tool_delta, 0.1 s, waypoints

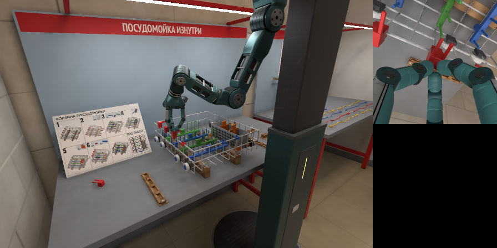R -69 296 770, -6 99 -9, 45 -5 -89, 5, tips 0 -11 153, 10 6 153, -9 5 153. Base. Camera 505, -1 34 94, 100 4 0

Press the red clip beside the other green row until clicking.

R500500499500499501495t500506500i495497500m505497500 B500500500
